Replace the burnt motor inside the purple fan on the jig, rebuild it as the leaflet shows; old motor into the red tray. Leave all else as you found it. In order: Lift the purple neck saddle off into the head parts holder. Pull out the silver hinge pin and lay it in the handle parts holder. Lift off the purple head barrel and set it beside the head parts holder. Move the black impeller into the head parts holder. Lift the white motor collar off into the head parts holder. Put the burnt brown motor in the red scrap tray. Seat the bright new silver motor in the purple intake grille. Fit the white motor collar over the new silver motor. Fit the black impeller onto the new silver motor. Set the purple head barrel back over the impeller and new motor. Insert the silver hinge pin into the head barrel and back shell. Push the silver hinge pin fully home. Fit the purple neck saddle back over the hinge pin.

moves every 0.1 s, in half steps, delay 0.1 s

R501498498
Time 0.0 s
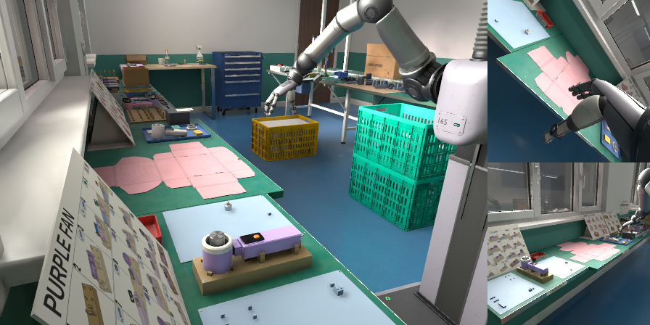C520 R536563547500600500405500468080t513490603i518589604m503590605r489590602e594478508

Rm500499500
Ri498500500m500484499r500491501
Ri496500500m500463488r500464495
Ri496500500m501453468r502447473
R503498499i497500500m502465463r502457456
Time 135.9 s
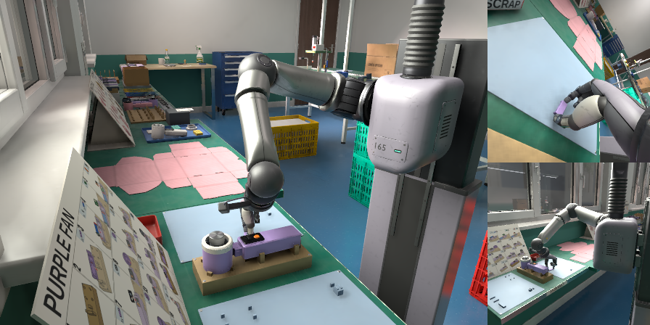C520 R505608420501600500479500598016t512519605i513559606m505537562r492534555e510520456

Rt501510497i501490497m500500498r500500498
Rt501516495i502484495m500500497
Rt501517495r500500497
R501496498i502484495m500500497
R501488498r500500498
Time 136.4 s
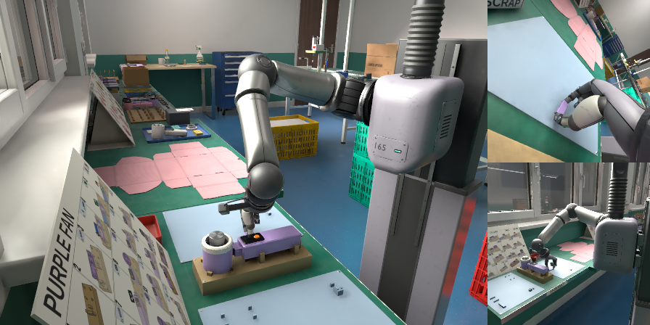C520 R505609420501600500478500598014t512520604i512557605m505537559r492534553e510520455

R503474499m500500497r500500498
R502456501r500500498
R501434498e503470520
R501410492m500500498r500500498e507462522
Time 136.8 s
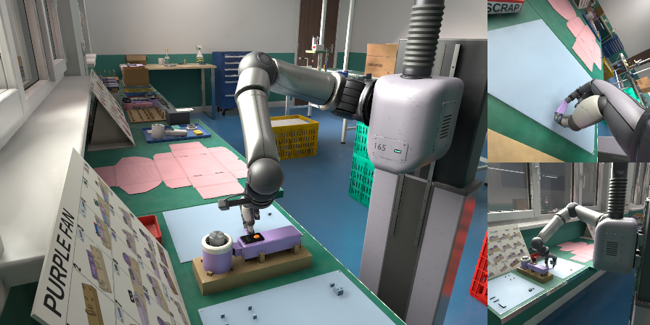C520 R505602420500600500478500598014t512520604i512557605m505537556r492534550e511516458

R498404471502498501500
R492416442502492501500
R488442412502486501500i503483495m500501498r500501499
R483468391500482500500
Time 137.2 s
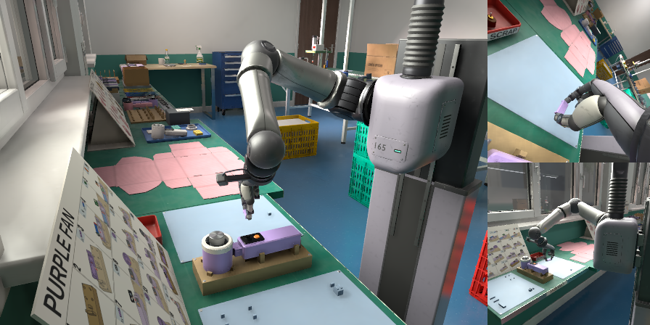C520 R504589414500600500476500597014t512520604i512557605m505537554r492534549e514512455

R481488384500480500500
R481498384499480502500r500501499
R485508403499484502500
R493520433497488501500
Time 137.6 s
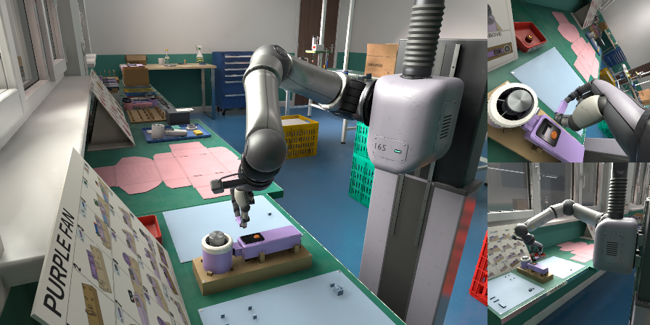C520 R500587395500600501465499594014t512520604i513557605m505538553r492535548e520517439

R496526464
hold
hold
hold
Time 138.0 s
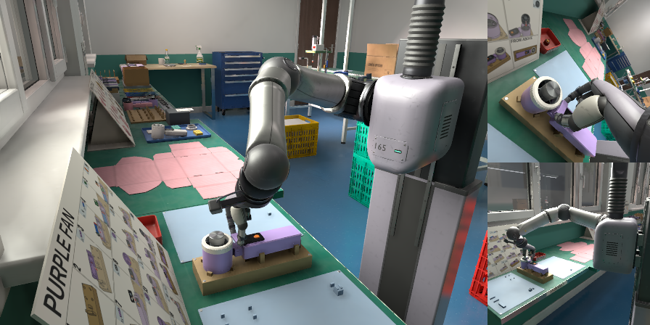C520 R499590388500600500462500592014t512520604i513557605m505538553r492535547e522521435

hold
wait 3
R502504501
R501508503500502500500
R501512503
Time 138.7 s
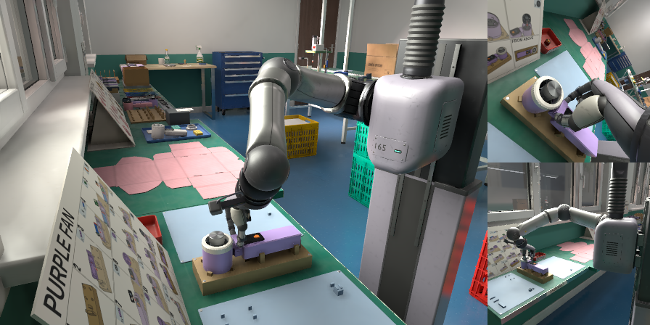C520 R499591388500600500462500592014t512520604i513557605m505538553r492535547e521521435

R501512503
R500512500
R500510500
R500508500
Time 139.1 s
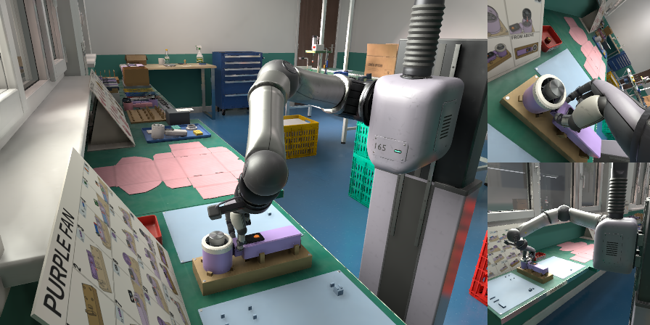C520 R499593389500600500463500593014t512520604i513557605m505538553r492535547e521522435

R502506501
R503506499
hold
hold
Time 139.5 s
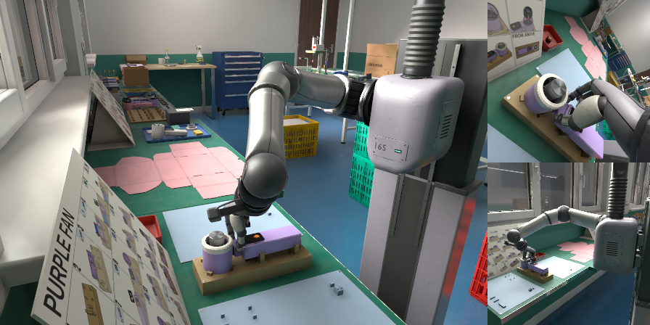C520 R499594389500600500463500593014t512521604i513558605m505538553r492535547e521523435

hold
R503502499t501510498i501490497
R503500499t500502500i500498500
Rt500499500i500501500
R502496501t500497500i500502500
R502482501t500496500i500503500
R502462501t500494500i500506500m500500501r500500501
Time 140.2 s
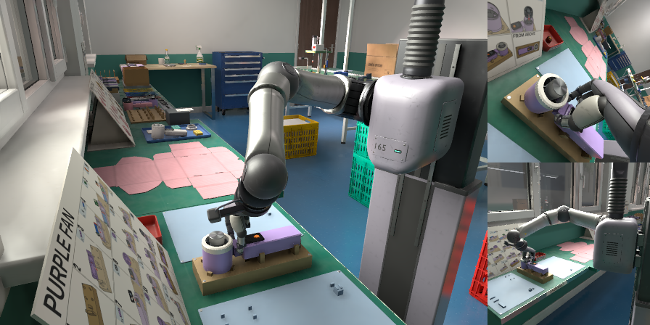C520 R499593389500600500462500593019t512518604i512561605m505538553r492535547e521522435

R505428504t500494500i500507500m500499505r500499504
R508402512i500505500m500498506e509436521
R520396539t501497500m500499506r500499505e507414543
R534408568m500500505r500499504e508400565
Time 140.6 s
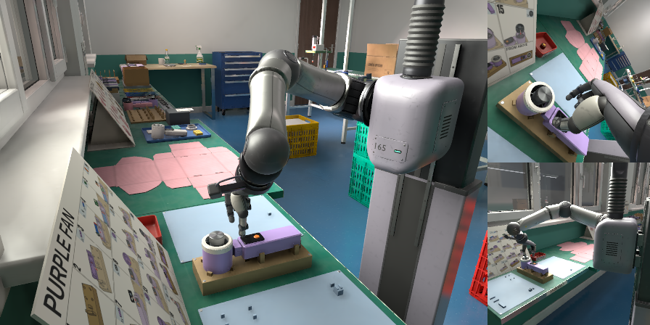C520 R500579391500600500462500593027t512512604i512567605m505536559r492534552e522513439

R546432594r500499504e505402583
R552452607
R546470594
R537480571
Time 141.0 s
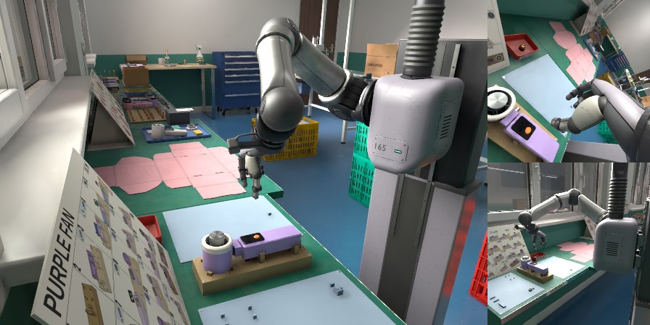C520 R508569407500600499462501593028t513511604i512567605m505537562r492533555e523498454

R523490541
R510494519
R504498506
hold
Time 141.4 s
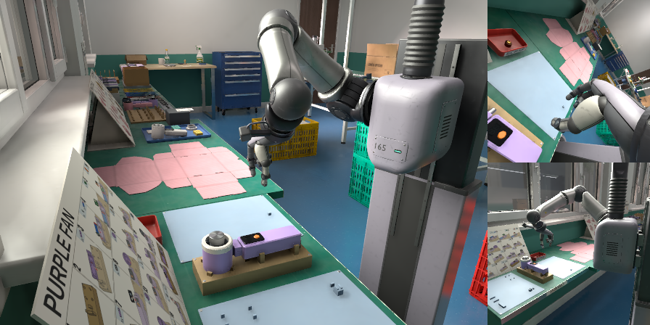C520 R511568412500600500462500593028t513511604i512567605m505537562r492533556e522495459

hold
hold
hold
hold
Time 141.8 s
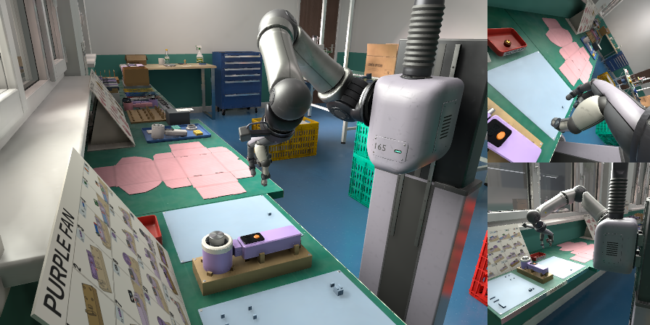C520 R511568412500600500462500593028t513511604i512567605m505537562r492533556e522496459

hold
hold
hold
hold
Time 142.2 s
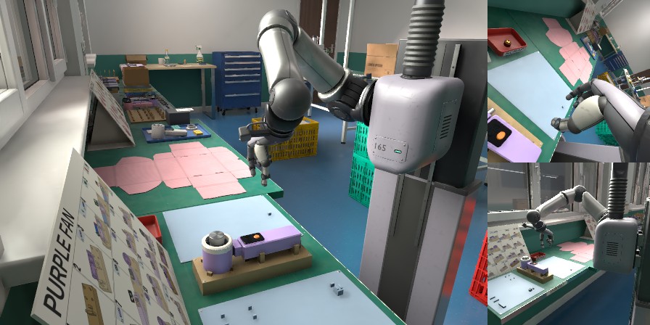C520 R511568412500600500462500593028t513511604i512567605m505537562r492533556e522496459

done
